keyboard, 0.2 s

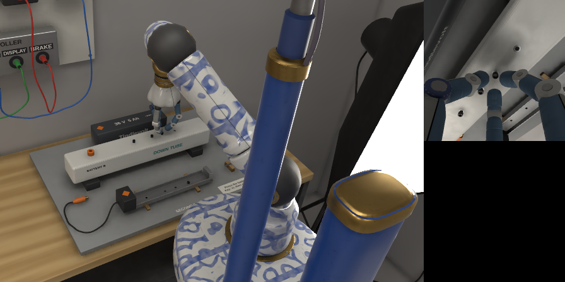R -51 844 1144, 0 100 0, 65 0 -76, 15, tips 0 -16 146, 13 8 146, -13 8 147. Base. Camera 1797, 7 61 79, 99 -11 0

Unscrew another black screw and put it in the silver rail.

> f2
